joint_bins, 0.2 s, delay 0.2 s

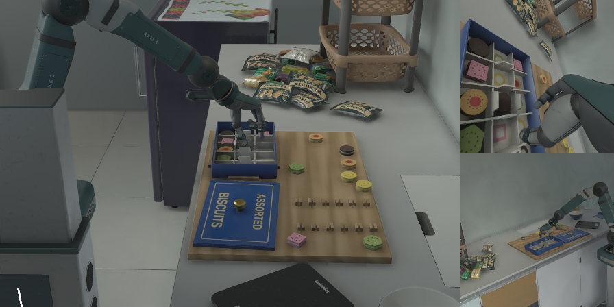R joints 65 12 117 8 -24, 287 -487 85, -17 -23 -96, 70 -71 5, 26, tips 15 18 124, 15 76 126, 7 43 74. Torso joints 535. Base. Camera -1228 -470 783, 90 3 -44, 2 -100 -1

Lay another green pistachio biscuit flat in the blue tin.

137 138 112 138 151 70 128 128 128 128 128 128 128 128 128 128 128 128 128
